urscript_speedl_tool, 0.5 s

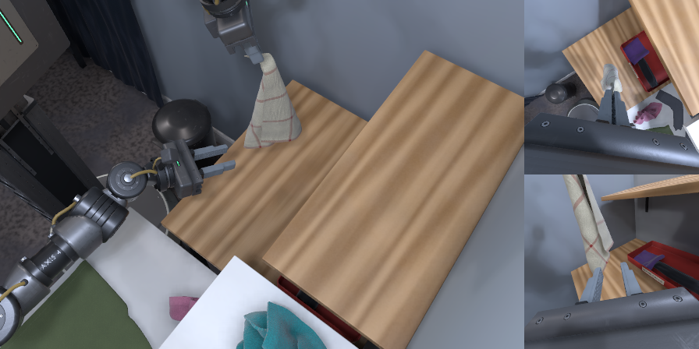R -99 783 456, 87 27 41, 43 -1 -90, 32. L -26 560 533, 31 95 4, 13 0 -99, 3. Base. Camera 1842, -2 88 47, 100 3 0

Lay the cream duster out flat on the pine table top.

speedl(in_tool([0.036, -0.019, 0.034, -0.31, 0.04, 0.10]), a=5) # right
rq_move(194) # right
speedl(in_tool([0.001, 0.001, -0.001, 0.16, 0.00, -0.51]), a=5) # left
rq_move(248) # left
set_base([0.000, 0.000, 0.000])
